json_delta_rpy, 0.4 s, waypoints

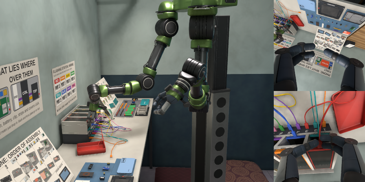R 598 -252 138, 19 -8 -98, 40 92 0, 4, tips 0 -10 128, 12 9 130, -12 12 130. L 425 450 396, 56 -47 -68, 41 87 -26, 20, tips 0 19 129, 12 -18 130, -12 -18 131. Base. Camera 812 1474 735, -29 -93 -23, -95 30 -3

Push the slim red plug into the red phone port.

{"right": {"position": {"x": 9.3, "y": -3.9, "z": 0.2}, "rotation": {"roll": -0.1, "pitch": 0.2, "yaw": 0.0}, "grip": 0.00, "thumb": {"thumb_x": 0.0, "thumb_y": 15.5, "thumb_z": -11.3}, "index": {"index_x": 0.0, "index_y": -11.8, "index_z": -7.2}, "middle": {"middle_x": 0.0, "middle_y": -14.1, "middle_z": -6.9}}, "left": {"position": {"x": 0.5, "y": 0.1, "z": -0.2}, "rotation": {"roll": 0.0, "pitch": 0.1, "yaw": 0.0}, "thumb": {"thumb_x": 0.0, "thumb_y": 0.4, "thumb_z": 0.6}, "index": {"index_x": 0.0, "index_y": -0.5, "index_z": 0.0}, "middle": {"middle_x": 0.0, "middle_y": 0.0, "middle_z": -0.1}}, "base": {"forward": -0.3, "left": 0.1, "turn_left": 0.0}}
